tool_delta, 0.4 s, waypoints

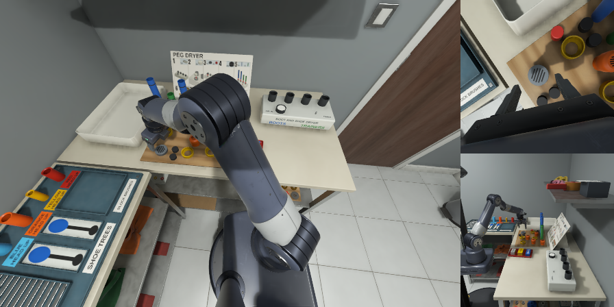R -316 552 434, -31 94 14, 41 0 91, 73. Base. Head 0 56. Camera 643, 0 83 56, 100 0 0

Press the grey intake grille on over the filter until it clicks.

R494501567500500500500 B500500500
